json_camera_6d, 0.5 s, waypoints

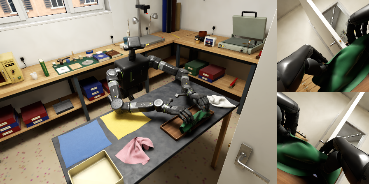R 322 176 1026, 67 73 -15, 38 -50 -78, 27, tips 13 20 124, 23 62 127, 3 61 127, -13 51 122, -28 53 109. L 433 119 1088, 35 88 -32, -16 40 90, 0, tips 18 -36 125, 25 -51 126, 3 -48 126, -13 -47 122, -27 -49 110. Base. Camera 823, -8 -84 -54
{"right": {"position": [0.322, 0.176, 1.026], "rotation": [0.640, -0.461, 0.615, 0.383, -0.503, -0.775], "gripper": 0.027, "thumb": [0.013, 0.020, 0.124], "index": [0.023, 0.062, 0.127], "middle": [0.003, 0.061, 0.127], "ring": [-0.013, 0.051, 0.122], "little": [-0.028, 0.053, 0.109]}, "left": {"position": [0.433, 0.119, 1.088], "rotation": [-0.922, 0.264, -0.284, -0.164, 0.399, 0.902], "gripper": 0.000, "thumb": [0.018, -0.036, 0.125], "index": [0.025, -0.051, 0.126], "middle": [0.003, -0.048, 0.126], "ring": [-0.013, -0.047, 0.122], "little": [-0.027, -0.049, 0.110]}, "base": [0.000, 0.000, 0.000]}

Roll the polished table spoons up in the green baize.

{"right": {"position": [0.322, 0.176, 1.025], "rotation": [0.640, -0.463, 0.613, 0.381, -0.501, -0.777], "gripper": 0.012, "thumb": [0.017, 0.047, 0.117], "index": [0.020, 0.043, 0.121], "middle": [0.004, 0.052, 0.123], "ring": [-0.012, 0.051, 0.121], "little": [-0.028, 0.053, 0.109]}, "left": {"position": [0.433, 0.119, 1.089], "rotation": [-0.922, 0.265, -0.283, -0.162, 0.399, 0.903], "gripper": 0.000, "thumb": [0.018, -0.060, 0.116], "index": [0.020, -0.037, 0.120], "middle": [0.005, -0.042, 0.122], "ring": [-0.013, -0.047, 0.122], "little": [-0.027, -0.049, 0.110]}, "base": [0.000, 0.000, 0.000]}
